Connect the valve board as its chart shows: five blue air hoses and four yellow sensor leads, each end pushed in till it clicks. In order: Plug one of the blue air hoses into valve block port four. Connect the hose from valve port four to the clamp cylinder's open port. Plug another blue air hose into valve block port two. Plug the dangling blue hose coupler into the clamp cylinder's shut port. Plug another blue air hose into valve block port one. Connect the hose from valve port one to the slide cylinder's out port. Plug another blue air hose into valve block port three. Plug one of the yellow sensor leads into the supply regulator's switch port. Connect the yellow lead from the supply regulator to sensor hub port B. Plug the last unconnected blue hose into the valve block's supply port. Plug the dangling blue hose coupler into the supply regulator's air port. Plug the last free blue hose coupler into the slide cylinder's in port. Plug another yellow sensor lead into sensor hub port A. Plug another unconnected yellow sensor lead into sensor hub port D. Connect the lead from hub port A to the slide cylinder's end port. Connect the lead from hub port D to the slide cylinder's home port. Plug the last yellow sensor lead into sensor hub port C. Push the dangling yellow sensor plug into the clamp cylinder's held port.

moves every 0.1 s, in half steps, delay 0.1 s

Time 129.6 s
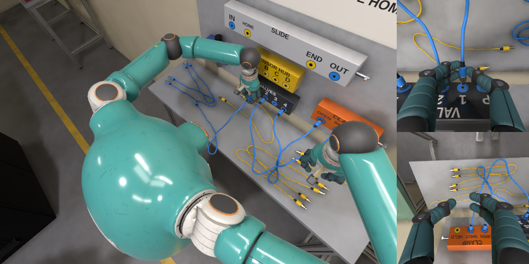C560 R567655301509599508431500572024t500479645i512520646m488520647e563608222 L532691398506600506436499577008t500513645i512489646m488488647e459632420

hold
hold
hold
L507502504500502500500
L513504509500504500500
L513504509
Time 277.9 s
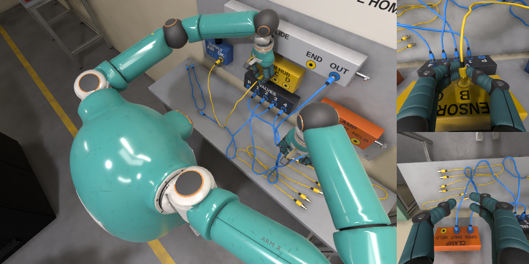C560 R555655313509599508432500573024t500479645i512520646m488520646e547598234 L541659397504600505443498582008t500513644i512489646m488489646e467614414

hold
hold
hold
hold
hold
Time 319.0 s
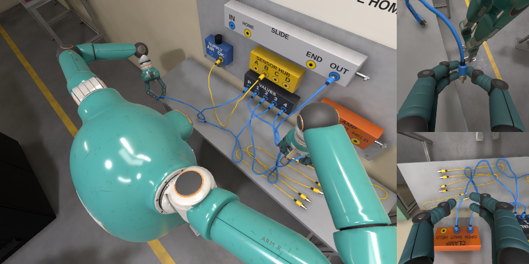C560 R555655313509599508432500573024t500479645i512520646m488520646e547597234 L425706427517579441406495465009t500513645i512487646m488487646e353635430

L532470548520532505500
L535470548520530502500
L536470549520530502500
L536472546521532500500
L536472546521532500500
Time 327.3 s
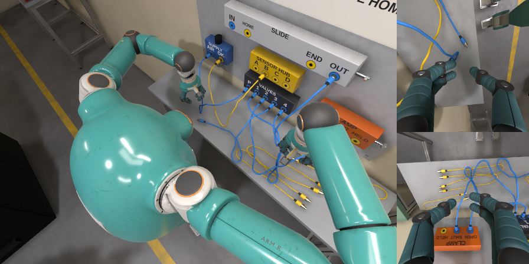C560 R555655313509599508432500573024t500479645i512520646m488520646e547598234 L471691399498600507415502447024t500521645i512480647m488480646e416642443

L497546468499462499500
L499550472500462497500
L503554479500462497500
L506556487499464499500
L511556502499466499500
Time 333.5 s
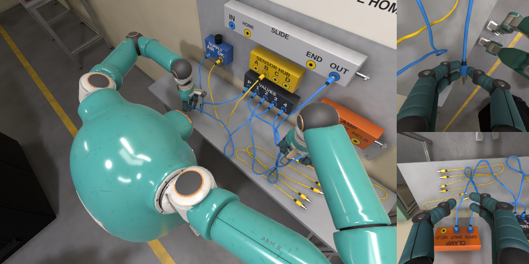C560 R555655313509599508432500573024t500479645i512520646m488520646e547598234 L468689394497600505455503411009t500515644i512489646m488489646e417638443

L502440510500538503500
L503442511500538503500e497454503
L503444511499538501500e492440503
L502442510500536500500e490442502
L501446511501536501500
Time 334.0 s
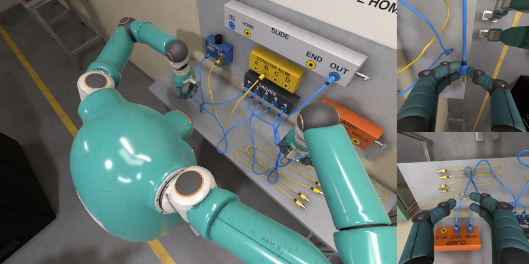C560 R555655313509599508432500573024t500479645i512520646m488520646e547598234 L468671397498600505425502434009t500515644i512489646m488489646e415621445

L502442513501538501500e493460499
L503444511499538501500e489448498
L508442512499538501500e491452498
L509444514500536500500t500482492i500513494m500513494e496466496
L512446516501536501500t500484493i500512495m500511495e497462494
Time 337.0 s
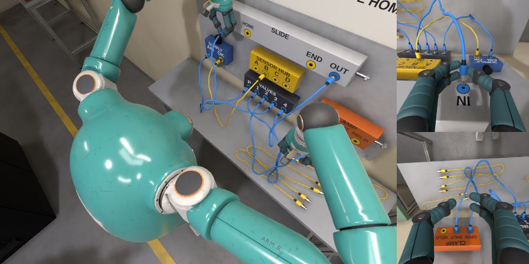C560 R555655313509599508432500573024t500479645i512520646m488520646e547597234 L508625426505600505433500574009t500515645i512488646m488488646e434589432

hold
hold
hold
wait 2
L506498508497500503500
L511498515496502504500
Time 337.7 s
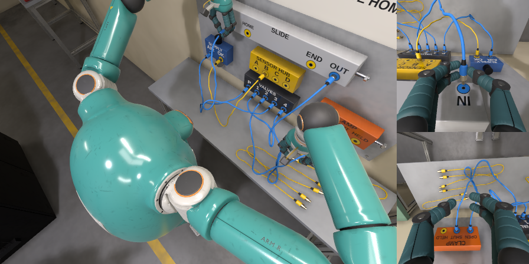C560 R555655313509599508432500573024t500479645i512520646m488520646e547597234 L508625426504600504433500574009t500515645i512488646m488488646e435589432

L511502515
L508504510499502501500
L507504507
L507504507
L507504507
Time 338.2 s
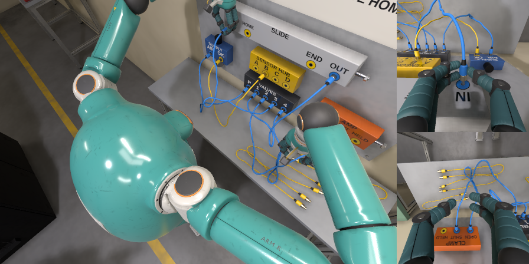C560 R555655313509599508432500573024t500479645i512520646m488520646e547597234 L511626429502600502434500575009t500515645i512488646m488488646e438590431

L507502507
hold
Lt500483493i500514494
L502500504t500481491i500516493m500514494
Lt500478489i500518491m500516493
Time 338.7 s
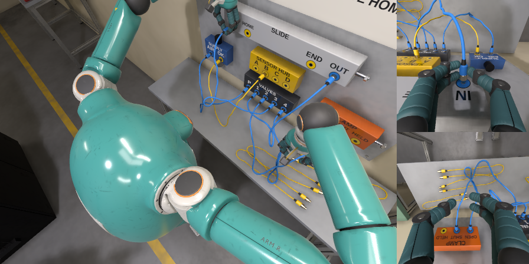C560 R555655313509599508432500573024t500479645i512520646m488520646e547597234 L511626430502600502434500575009t500515645i512488646m488488646e439590431

Lt500473486i500522489m500520491
L507500507t500469481i500526486m500524488
L510502512t500469481
L516502518i500527485m500525487
L518504519t500469481
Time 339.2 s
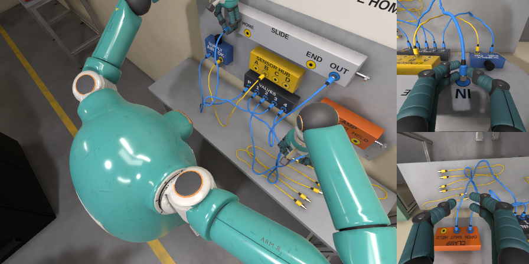C560 R555655313509599508432500573024t500479645i512520646m488520646e547597234 L512626430502600502434500575008t500514644i512488646m488489646e440590430

L518504522501498499500
L519506523
L518506519
hold
L517506520
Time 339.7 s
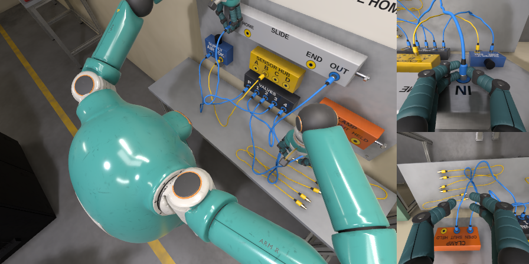C560 R554655313509599508432500573024t500479645i512520646m488520646e547597234 L513626432501600502434500575008t500514644i512488646m488489646e442591429

L515506519
L510506512
L503504506
L499504501t500468480i500526486
L497502497
L497502497
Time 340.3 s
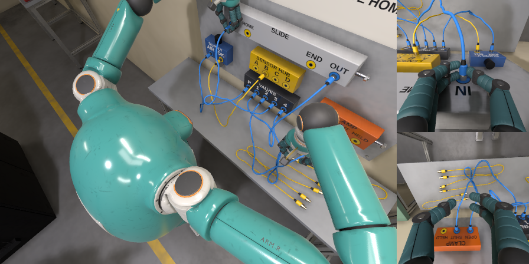C560 R555655313509599508432500573024t500479645i512520646m488520646e547598234 L513626431502600503434500575008t500514644i512488646m488488646e440591430

hold
hold
R514516497500506500500 Lt500483492i500514494m500514494
R528534493500514500500 L499498499t500501500i500501500m500501500
R534542490500524503500 L487484488t500502500i500499500m500499500
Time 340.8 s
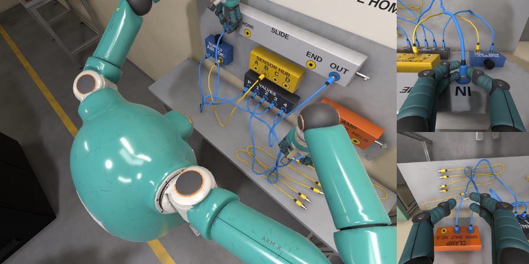C560 R557657313509599508435500576024t500479645i512520646m488520646e547598234 L513626431503600503434500575009t500514644i512488646m488488646e440590430

R535544488500532503500 L471468476t500502500i500498500m500498500e473468500
R536544490500536500500 L449454467t500503500i500495500m500496500e450454501
R536544490500536500500 L430454466501500499500t500504500i500493500m500493500e435464509
R538544491499536501500 L414480479t500504501i500494500e418486522
R538546491499536501500 L405516495501498499500t500503501m500496500e404506531
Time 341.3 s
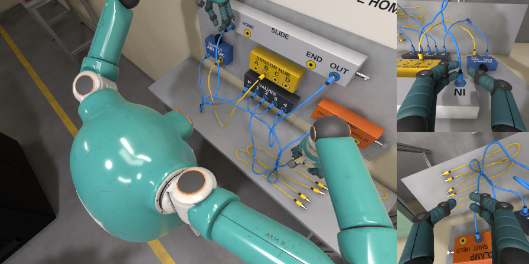C560 R567669310510599505461499592024t500479645i512520646m488520646e548601235 L500616424504600504434500575018t500518644i512483646m488483646e425583432

R535546491501536501500 L405542506e400522533
R536544490501536501500 L409550511501498499500t500502500m500498500e398526526
R536544490500536500500 L411560514501498499500e400526517
R536544493500536500500 L414562514501500499500t500501500
R536546493501536501500 L416566515501500499500
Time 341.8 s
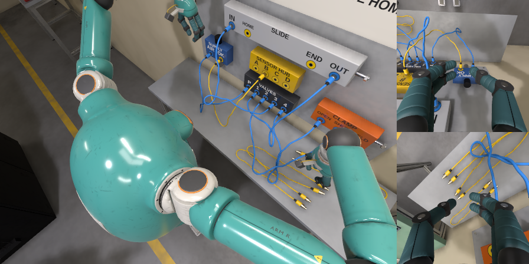C560 R577681307509600502494499600024t500479645i512520646m488520646e551605238 L475629427506600506432500574024t500521645i512480646m488480646e398589439

R538546494501536501500 L417566517501498499500
R537546495501536501500e515514522 L419564515501498499500
R534548498501536501500e515510525 L419564515501500499500
R533546500500536500500e517520526 L421560515501500499500
R531546501500536500500e515524522 L428554513501498499500
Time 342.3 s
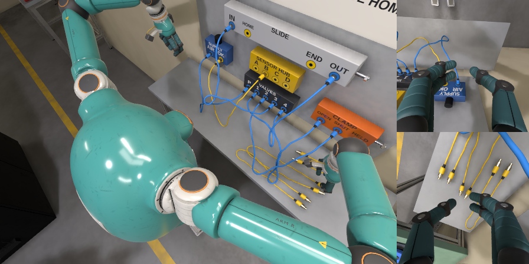C560 R586693306507600500525498597024t500479645i512520646m488520646e555608242 L455645431508599508432500573025t500522645i512480646m488479646e377595437

R530552503501536501500e515526525 L445546510
R529554507503536500500e515526528 L462532509500500500500
R524554509503534500500 L482514505
R519560512501532501500
R515550511500520500500 L500500500
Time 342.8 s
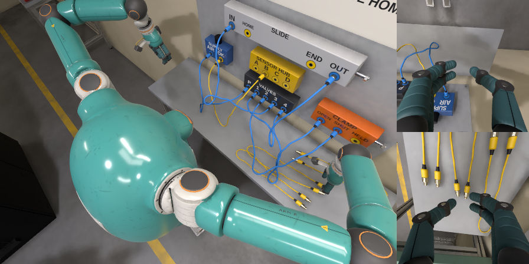C560 R595708307506600499558497581024t500479645i512520646m488520646e560617251 L442655434509599508432500573025t500522645i512480646m488479646e362597430

R509540508500508500500
R503522506501502499500
R500510503
hold
hold
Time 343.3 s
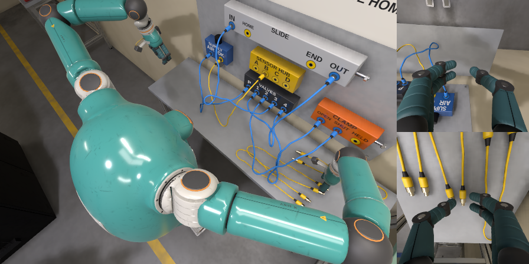C560 R596716309506600499564497577024t500479645i512520646m488520646e561620254 L442655434509599508432500573025t500522645i512480646m488479646e362597430

hold
R503512503500504500500t500502500i500499500m500499500
R505524507500508500500t500508498i500494499m500494499
R503530506500506500500t500502500i500498500m500498500
R502528504t500509497i500493498m500493498
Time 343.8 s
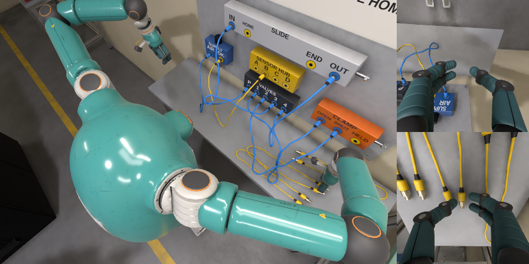C560 R597720310506600499566497575016t500484644i512517646m488517646e562623256 L442655434509599508432500573025t500522645i512480646m488479646e362597430

R500524500t500497501i500501501m500501501
R499518499
R500514500
R500514500
R500512500i500502500
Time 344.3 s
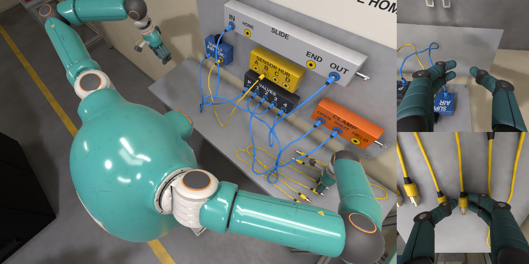C560 R597724310506600499566497575018t500482645i512516646m488518647e562625257 L442655434509599508432500573025t500522645i512480646m488479646e362597430

hold
hold
Ri500502501
R500510500t500498502i500503501
R501502499
R501496499
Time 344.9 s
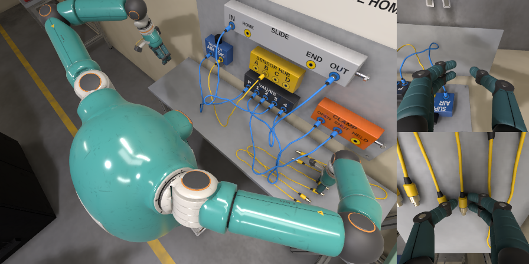C560 R597724310505600499566497575018t500482645i512517646m488518647e562625257 L442655434509599508432500573025t500522645i512480646m488479646e362597430

R501498499
R501502499t500498501i500499500
R500508500
R500512500
hold
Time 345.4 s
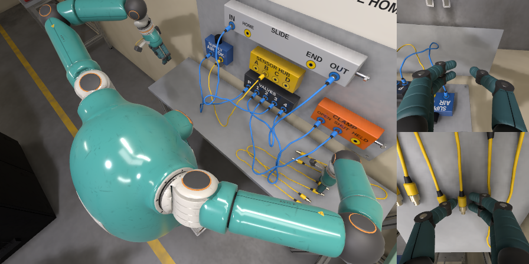C560 R597724310506600499566497575020t500481646i512518647m488518647e562625257 L442655434509599508432500573025t500522645i512480646m488479646e362597430

Rt500506500i500495500m500494500
hold
R500512500t500506500i500495500
Rt500506500i500495500m500494500
Rt500502499i500499499m500498499
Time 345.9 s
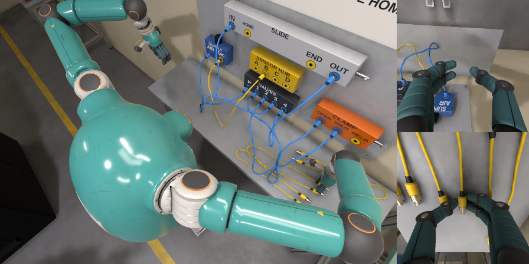C560 R597724310505600498566498575013t500483646i512514647m488513647e562625257 L442655434509599508432500573025t500522645i512480646m488479646e362597430

Rt500509496i500495497m500494497
Rt500516493i500490496m500489495
Rt500521490i500486494m500485493
R501508501
R501504501t500519492
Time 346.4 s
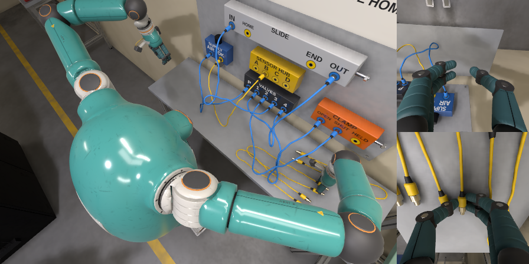C560 R597724310505600499566497575009t500485645i512513646m488512646e562626257 L442655434509599508432500573025t500522645i512480646m488479646e362597430

R501496501
R501490501
R501480501
R500472500
R500468500e498478496
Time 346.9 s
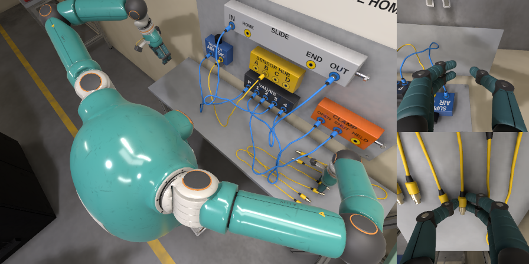C560 R597721310506600499566497575009t500486645i512513646m488512646e562623256 L442655434509599508432500573025t500522645i512480646m488479646e362597430

R500472500
R500480500
hold
hold
hold
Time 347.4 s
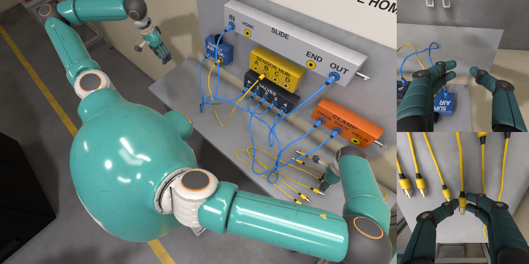C560 R597716310506600499566497575009t500486645i512513646m488512646e561620255 L442655434509599508432500573025t500522645i512480646m488479646e362597430

hold
hold
hold
R484486496500494500500t500521489i500484493m500483492
R467470494500486500500t500522489i500483493m500482492
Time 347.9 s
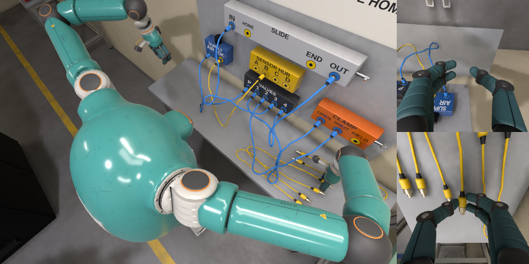C560 R597715310506600499566497575009t500486645i512513646m488512646e561620254 L442655434509599508432500573025t500522645i512480646m488479646e362597430

R453456492500476500500
R446450491499468501500
R444448490497464500500
R443448491497462500500
R443448491499462501500
